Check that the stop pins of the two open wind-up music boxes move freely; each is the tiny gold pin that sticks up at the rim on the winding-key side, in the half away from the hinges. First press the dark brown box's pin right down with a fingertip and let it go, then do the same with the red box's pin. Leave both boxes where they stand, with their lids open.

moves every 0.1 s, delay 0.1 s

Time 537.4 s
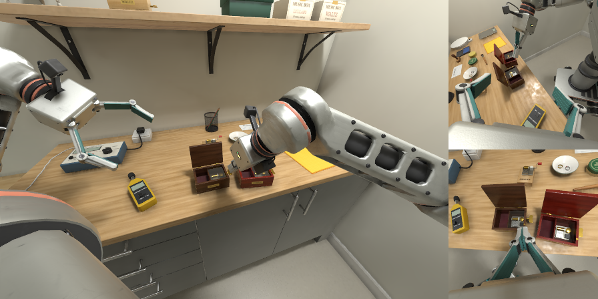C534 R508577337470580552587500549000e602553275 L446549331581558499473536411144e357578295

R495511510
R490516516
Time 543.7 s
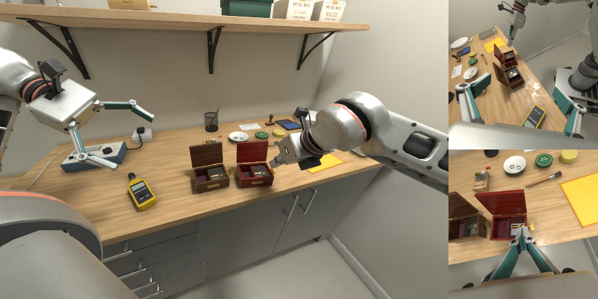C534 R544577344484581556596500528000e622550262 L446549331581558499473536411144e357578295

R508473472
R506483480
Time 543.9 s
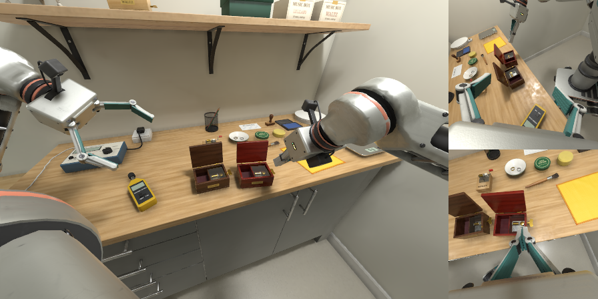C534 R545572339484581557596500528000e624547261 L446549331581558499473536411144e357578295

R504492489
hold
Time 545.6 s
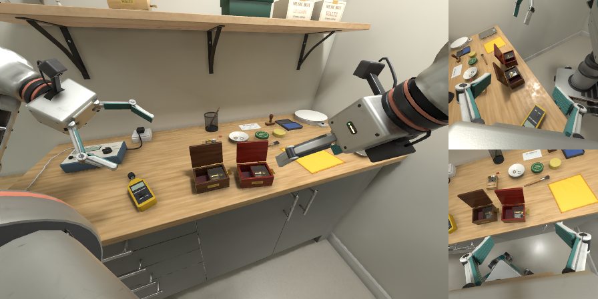C534 R550554320484581557596500528144e631535252 L446549331581558499473536411144e357578295

hold
hold
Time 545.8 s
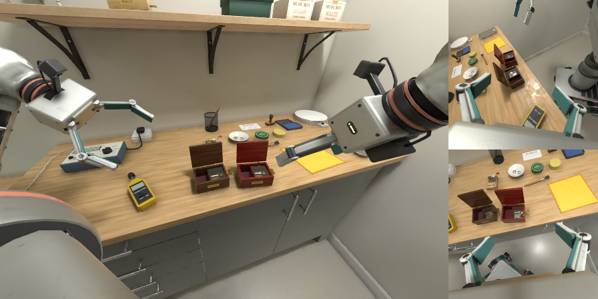C534 R550554320484581557596500528144e631535252 L446549331581558499473536411144e357578295

hold
hold
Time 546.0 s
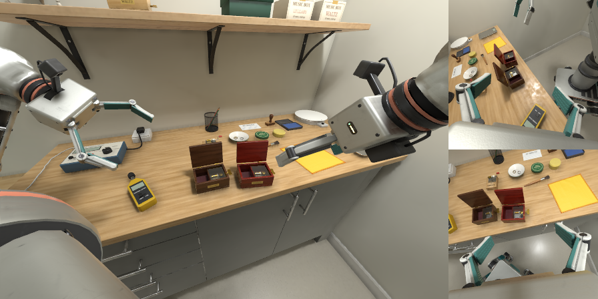C534 R550554320484581557596500528144e631535252 L446549331581558499473536411144e357578295

hold
hold
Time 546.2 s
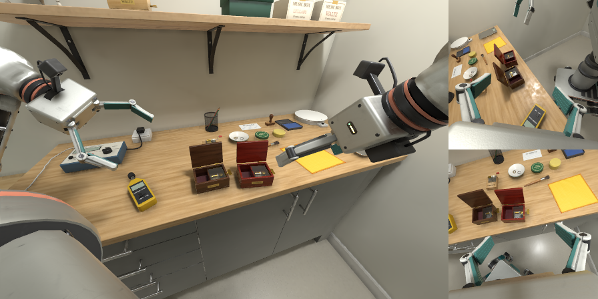C534 R550554320484581557596500528144e631535252 L446549331581558499473536411144e357578295

done
